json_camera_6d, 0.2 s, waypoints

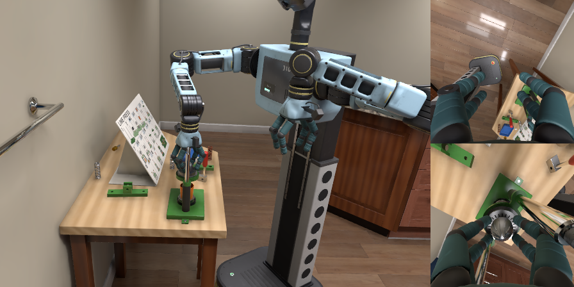R -95 78 1172, -7 92 39, 82 -17 55, 33, tips 18 -25 131, 19 25 131, -19 25 131, -19 -25 131. L 206 5 900, -6 92 39, -93 9 -35, 54, tips 18 35 131, 19 -35 131, -19 -36 131, -19 35 131. Base. Camera 1455, 6 -92 -39
{"right": {"position": [-0.095, 0.078, 1.172], "rotation": [-0.572, -0.357, 0.738, 0.817, -0.172, 0.551], "gripper": 0.033, "thumb": [0.018, -0.025, 0.131], "index": [0.019, 0.025, 0.131], "middle": [-0.019, 0.025, 0.131], "ring": [-0.019, -0.025, 0.131]}, "left": {"position": [0.206, 0.005, 0.900], "rotation": [0.360, 0.383, -0.851, -0.931, 0.093, -0.352], "gripper": 0.054, "thumb": [0.018, 0.035, 0.131], "index": [0.019, -0.035, 0.131], "middle": [-0.019, -0.036, 0.131], "ring": [-0.019, 0.035, 0.131]}, "base": [0.000, 0.000, 0.000]}

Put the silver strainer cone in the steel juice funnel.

{"right": {"position": [-0.094, 0.061, 1.166], "rotation": [-0.572, -0.357, 0.738, 0.817, -0.172, 0.550], "gripper": 0.034, "thumb": [0.018, -0.024, 0.131], "index": [0.019, 0.026, 0.130], "middle": [-0.019, 0.026, 0.131], "ring": [-0.019, -0.025, 0.130]}, "left": {"position": [0.205, 0.005, 0.901], "rotation": [0.360, 0.381, -0.851, -0.931, 0.086, -0.355], "gripper": 0.054, "thumb": [0.018, 0.035, 0.130], "index": [0.019, -0.036, 0.130], "middle": [-0.019, -0.035, 0.131], "ring": [-0.019, 0.035, 0.131]}, "base": [0.001, 0.000, 0.000]}
